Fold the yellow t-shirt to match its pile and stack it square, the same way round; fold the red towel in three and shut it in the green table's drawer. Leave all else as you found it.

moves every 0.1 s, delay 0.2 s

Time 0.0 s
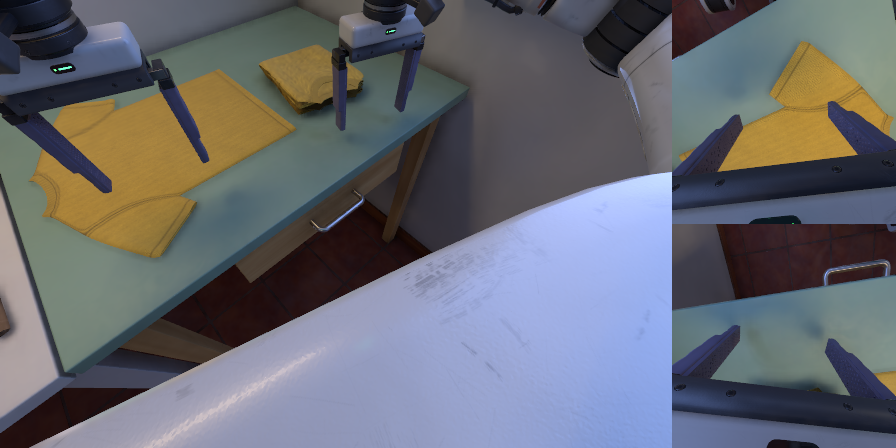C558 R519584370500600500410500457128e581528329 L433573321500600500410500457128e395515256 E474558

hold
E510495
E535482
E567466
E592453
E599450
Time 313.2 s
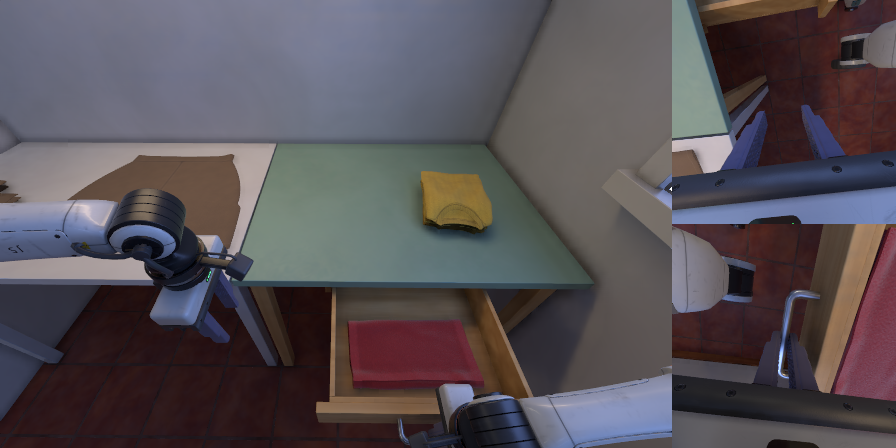C545 R549665265500600505501495600012e618566265 L450617304500600505499505400052e380537278 E503545

R500500520504501500500
R500500521
R499500522504501500500
R499500524505501500500
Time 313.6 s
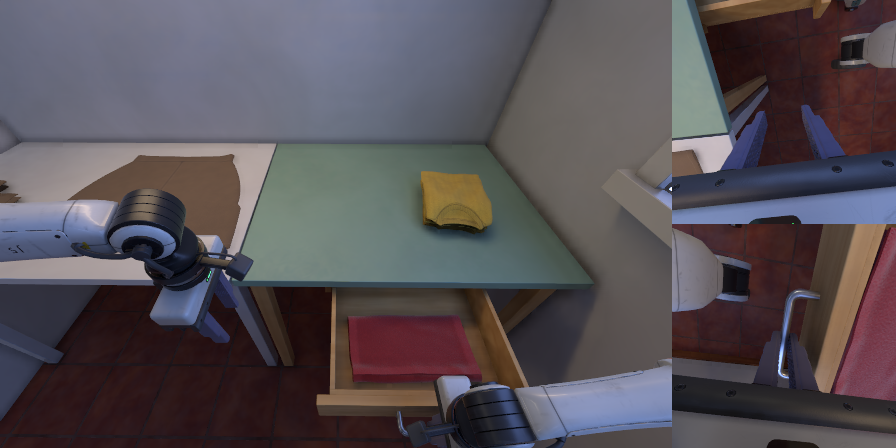C545 R549665269500600506501494600012e617566266 L450617304500600505499505400052e380537278 E503545

R499500524505501500500
R500500525505501500500
R500500526
R500500527504501500500
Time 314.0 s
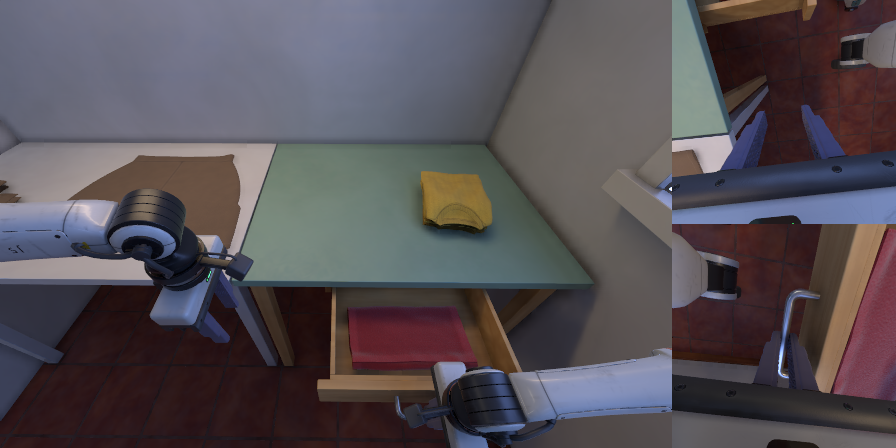C545 R549665276500600509501491600012e617565267 L450617304500600505499505400052e380537278 E503545

R500500527505501500500
R499500528505501500500
R499500529505501500500
R499500529505501500500
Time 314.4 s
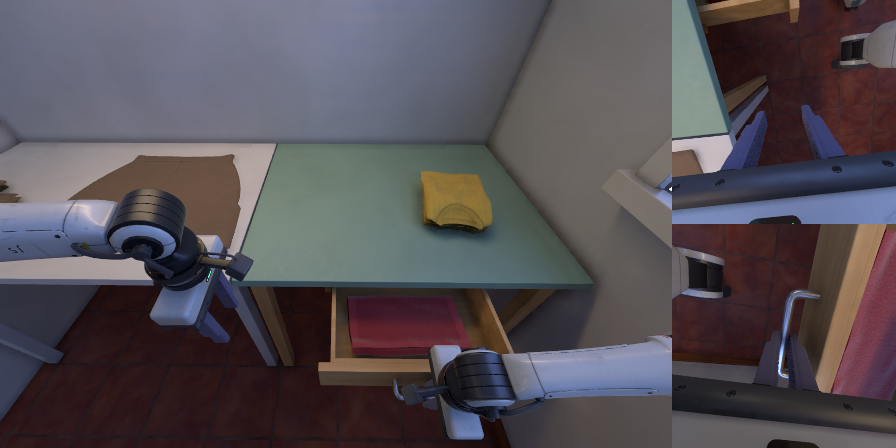C545 R550665284500599512501488599012e616564268 L450617304500600505499505400052e380537278 E503545

R500500529505501500500
R500499529505501500500
R499499529505501500500
R499499529505501500500
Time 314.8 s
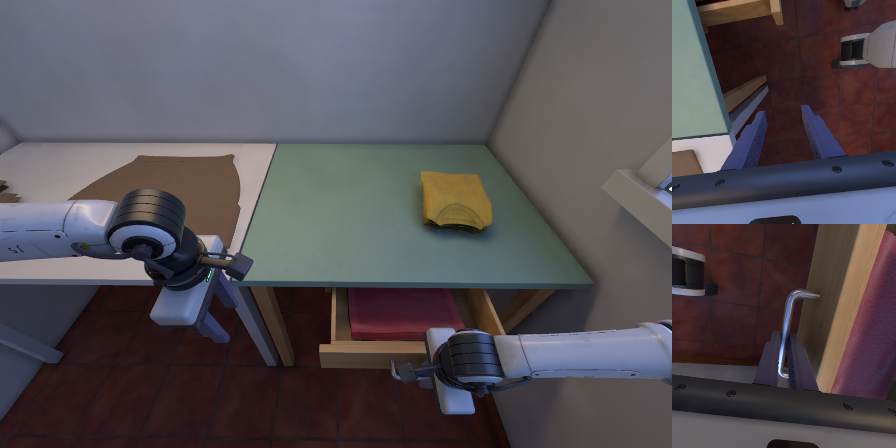C545 R550665295500599517501483599012e615563271 L450617304500600505499505400052e380537278 E503545

R499499528505501501500
R499499528505501501500
R500499528505501500500
R500499527505501500500
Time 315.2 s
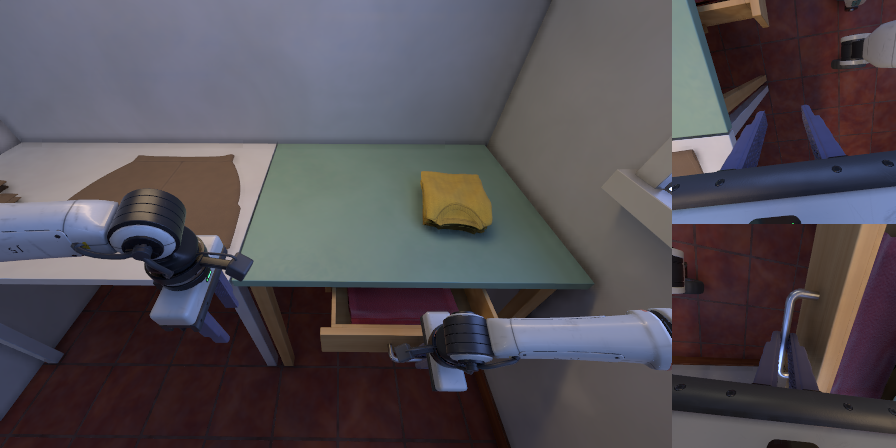C545 R550665304500598520501480598012e613563272 L450617304500600505499505400052e380537278 E503545

R499499526505501500500
R499499526
R499499525504501500500
R499499524505501500500
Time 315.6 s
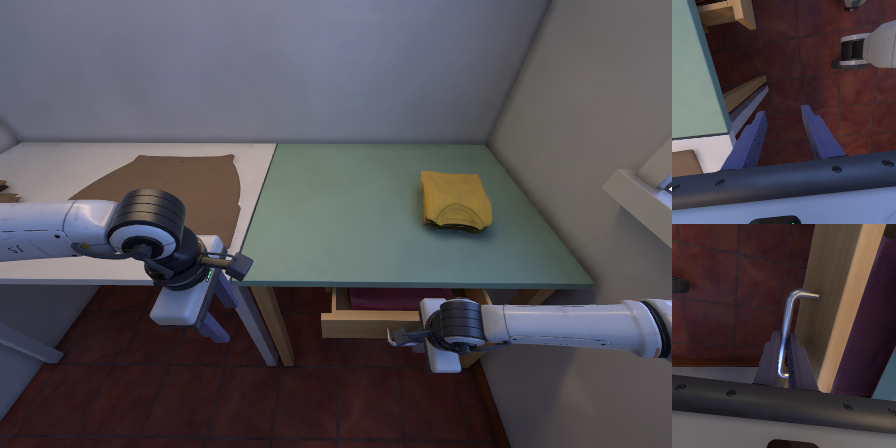C545 R550665312500597524501476597012e612563274 L450617304500600505499505400052e380537278 E503545

R499499522
R499499521504501501500
R499499521
R499499519
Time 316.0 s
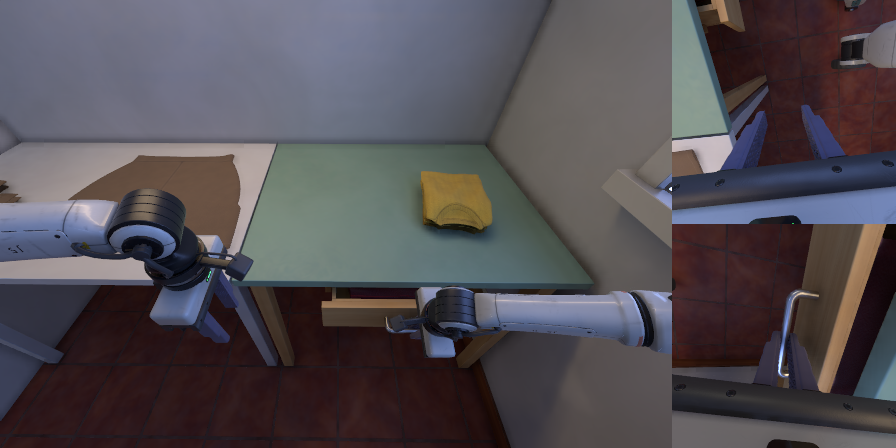C545 R550665320501596527501473596012e610563276 L450617304500600505499505400052e380537278 E503545

R499499518
R499499516
R499499515
R499499512
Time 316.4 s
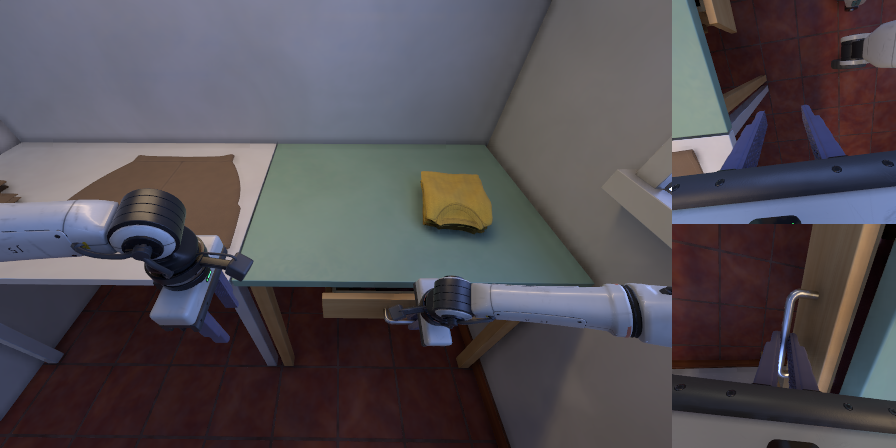C545 R550665326500596528501472596012e608563277 L450617304500600505499505400052e380537278 E503545

hold
hold
hold
R499498507
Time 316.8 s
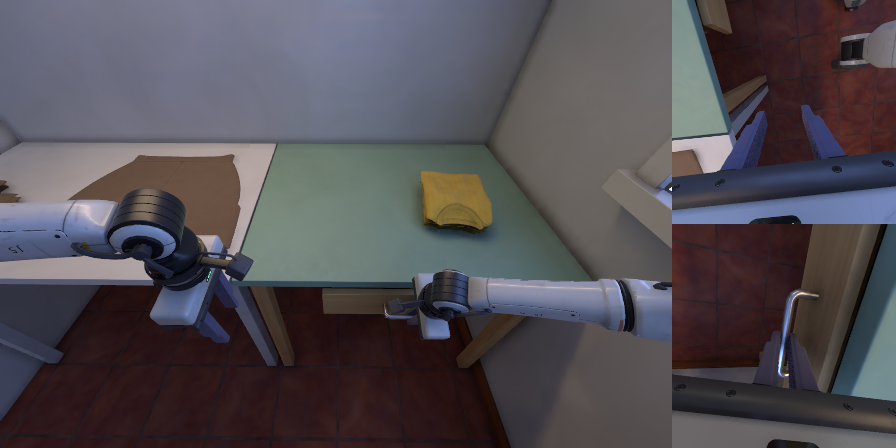C545 R550665328500596528501472596012e607563278 L450617304500600505499505400052e380537278 E503545

R499498510502501500500
R499498512503501500500
R498498513
R498498512
R498498511
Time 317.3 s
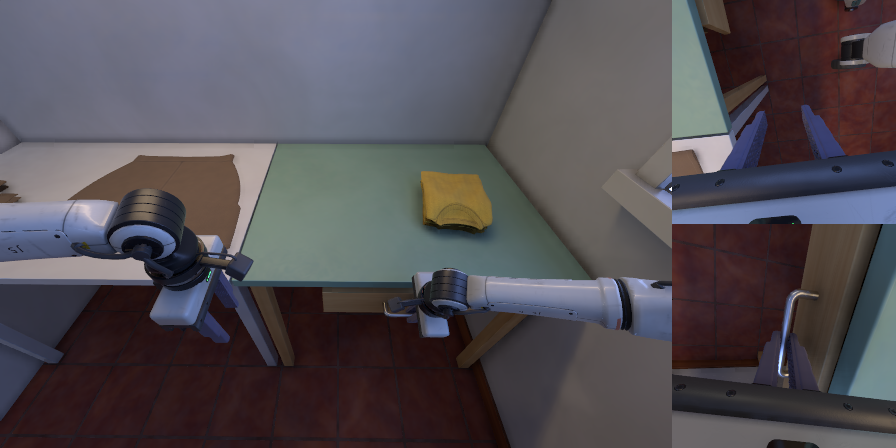C545 R550665330500596529501471596012e607563278 L450617304500600505499505400052e380537278 E503545

R498498511
R498498511
R498498511
R498498511
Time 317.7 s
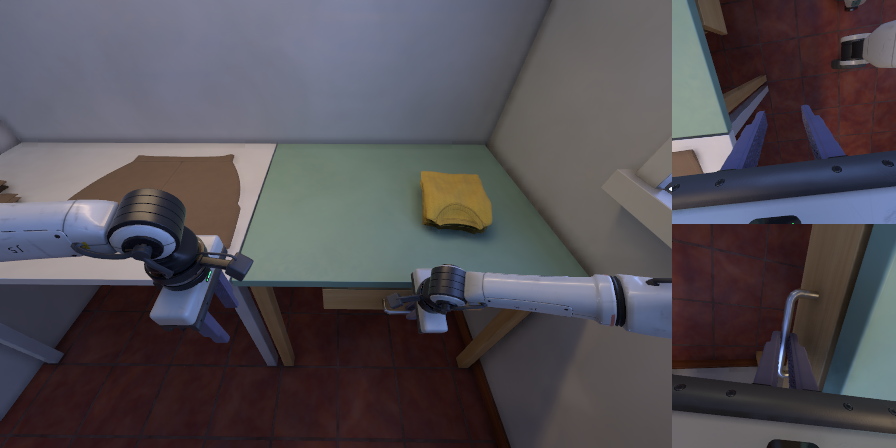C545 R550665332500596529501471596012e606563279 L450617304500600505499505400052e380537278 E503545

R498498511
R498498511
R498498511
R498498511
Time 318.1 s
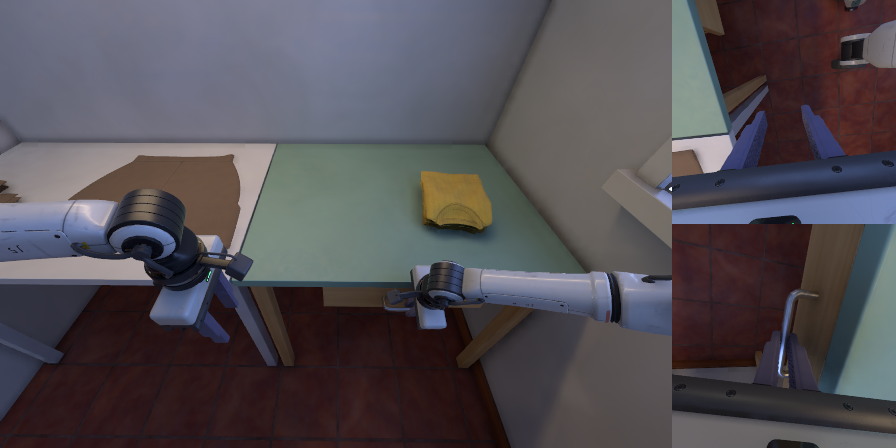C545 R550665334500596529501471596012e605563280 L450617304500600505499505400052e380537278 E503545

R498498511
R498498511
R498498513
R498498515
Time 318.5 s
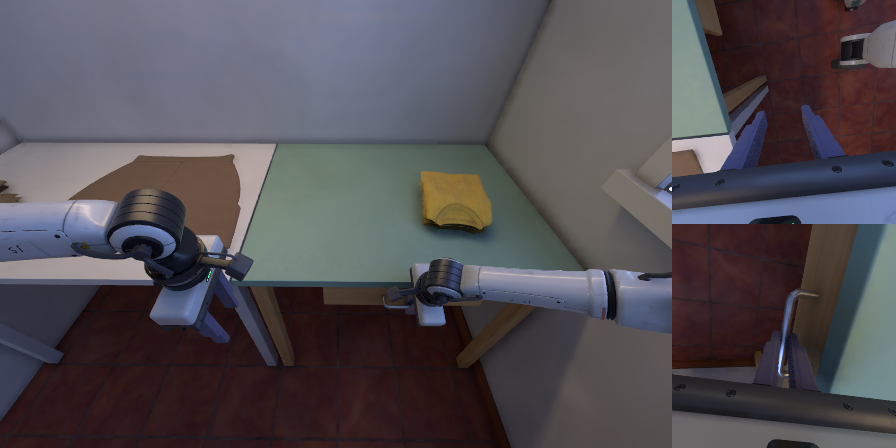C545 R550665335500596529501471596012e605563280 L450617304500600505499505400052e380537278 E503545

R498498517
R500501501500500500500
hold
hold
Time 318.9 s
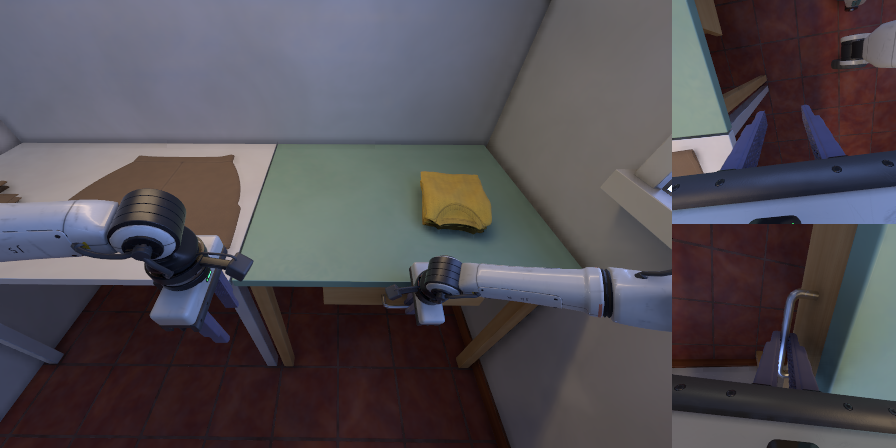C545 R550665336501596527501473596012e604563281 L450617304500600505499505400052e380537278 E503545

hold
hold
hold
R500500500500500500500
hold
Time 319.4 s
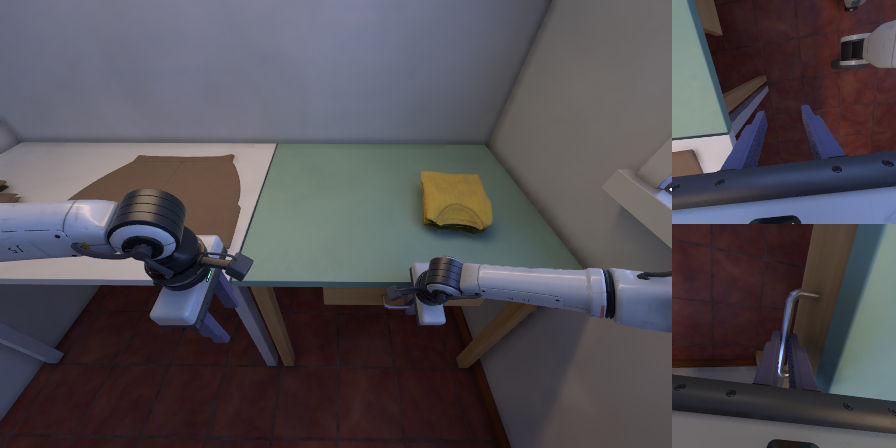C545 R550665335501596527500473596012e604563280 L450617304500600505499505400052e380537277 E503545

hold
hold
R500500500500500500512
hold
R500501500
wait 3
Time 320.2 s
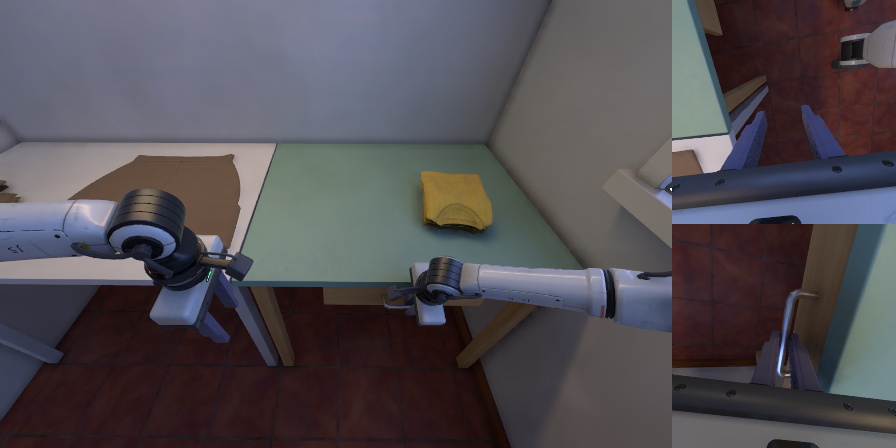C545 R550665335501596527500473596024e604563280 L450617304500600505499505400052e380537278 E503545

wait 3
R500498500
R500496499
R500491498
R500486498
R500483497
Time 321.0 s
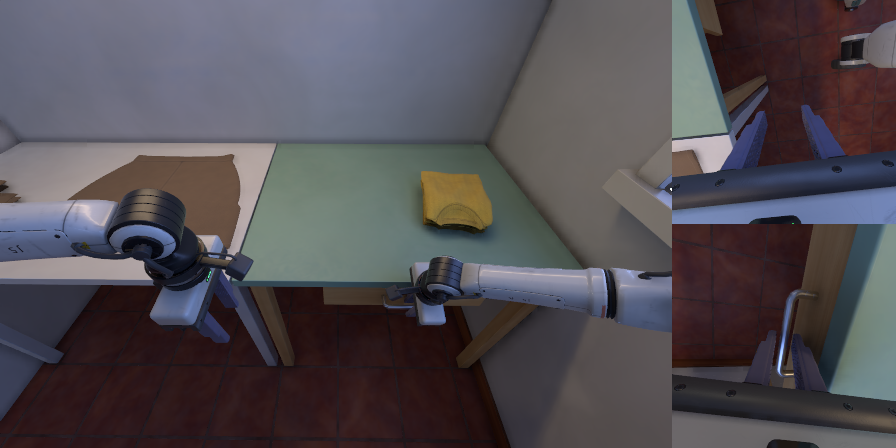C545 R550664335501596527500473596024e605563280 L450617304500600505499505400052e380537277 E503545

R500482495
R500480494
R500478493500500500503
R500478492
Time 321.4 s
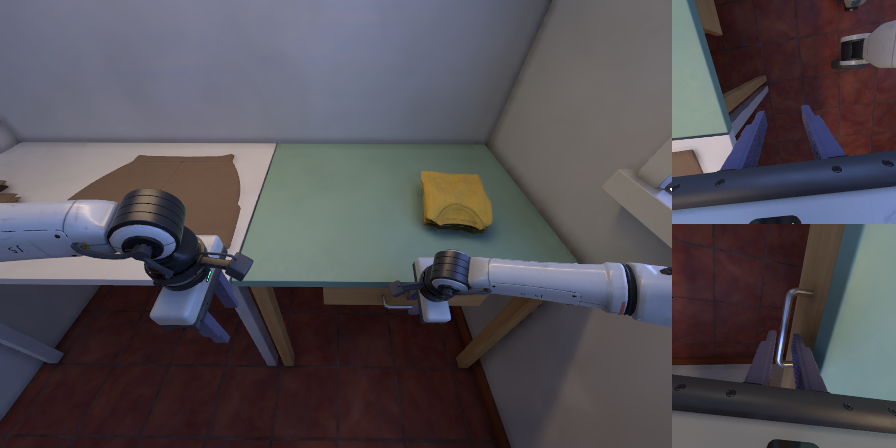C545 R550656333500596528500472596024e608558279 L450617304500600505499505400052e380537277 E503545

R500479491499500500506
R502480489497500500500
R503479488496500500505
R505479486496500500500
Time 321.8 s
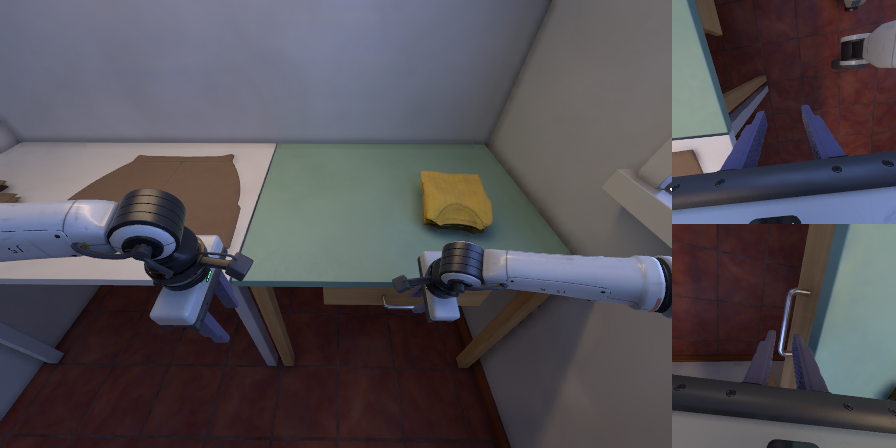C545 R550647329500596527501473596030e611555277 L450617304500600505499505400052e380537278 E503545

R506479485496500500504
R508481483496501500500
R510482482496501500504
R511482482496500500500
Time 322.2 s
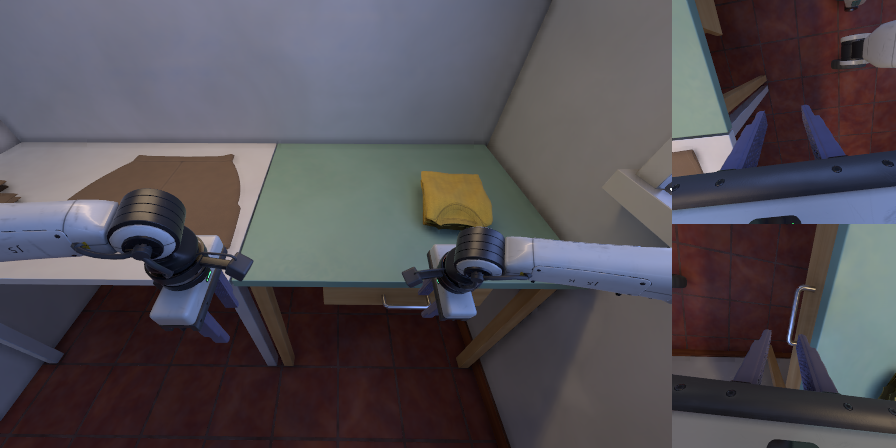C545 R553636323500598521501479598039e617549274 L450617304500600505499505400052e380537278 E503545

R512484481496500500504e512487488
R513486481496500500500
R513487481496500500503
R512489482496500500500
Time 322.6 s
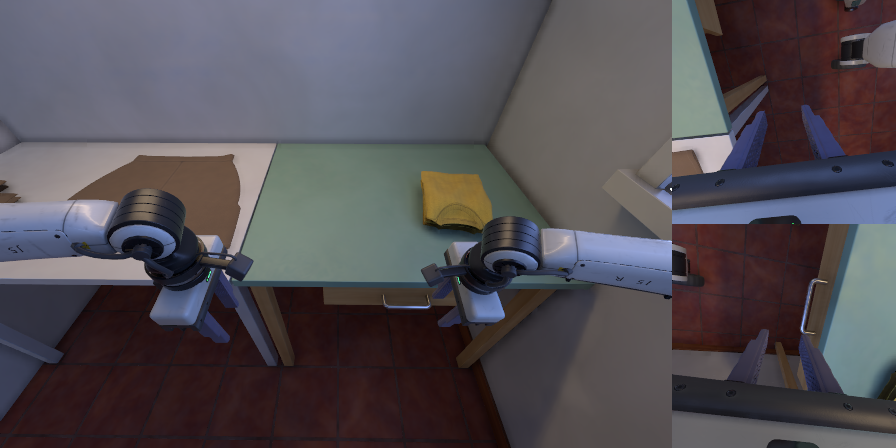C545 R557630315500599517501483599047e621545269 L450617304500600505499505400052e380537278 E503545

R511491483497500500500
R511492484497500500500
R510493486
R506496492
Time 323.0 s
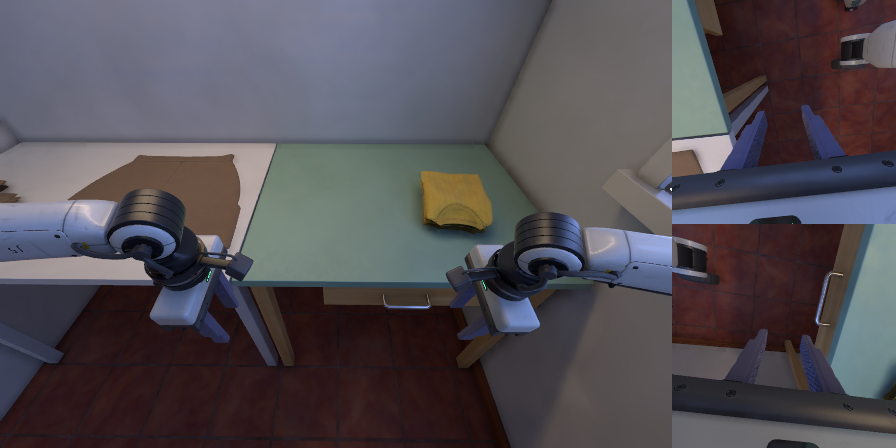C545 R562624307500599512501488599050e626542262 L450617304500600505499505400052e380537277 E503545

R501499497499500499503
hold
hold
hold
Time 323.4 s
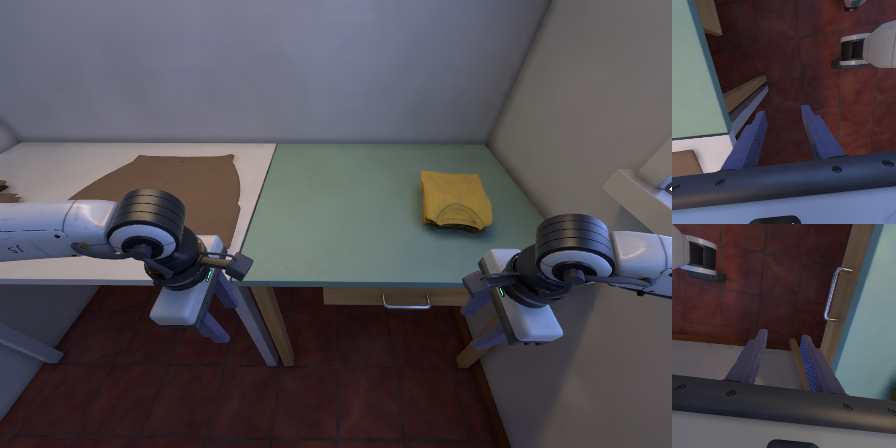C545 R565622303500600510501490600050e628541259 L450617304500600505499505400052e380537278 E503545

hold
hold
hold
hold
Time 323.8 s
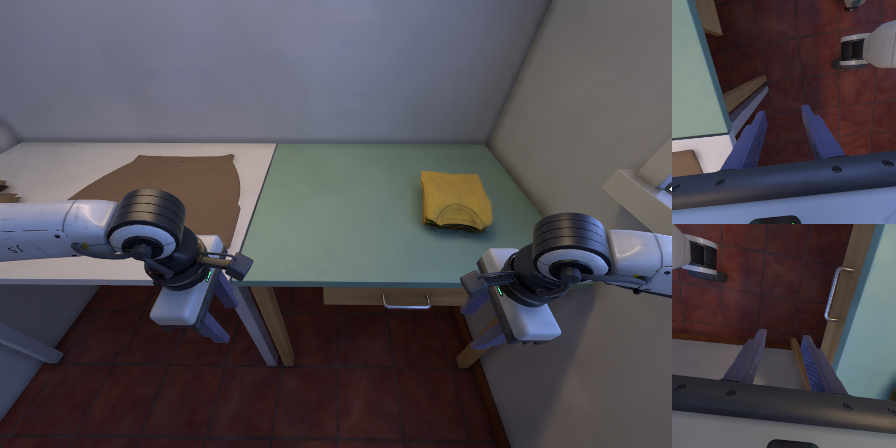C545 R565622303500600509501491600053e628541259 L450617304500600505499505400052e380537278 E503545

hold
hold
hold
hold
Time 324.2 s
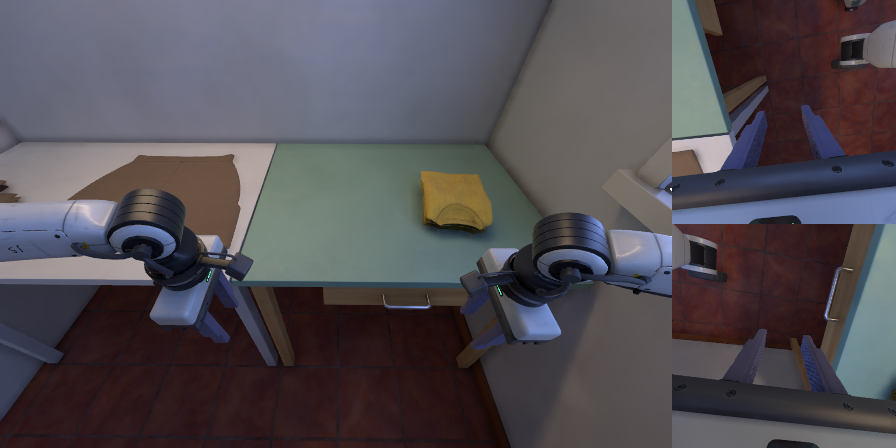C545 R565623303500600509501491600053e628541259 L450617304500600505499505400052e380537278 E503545

done
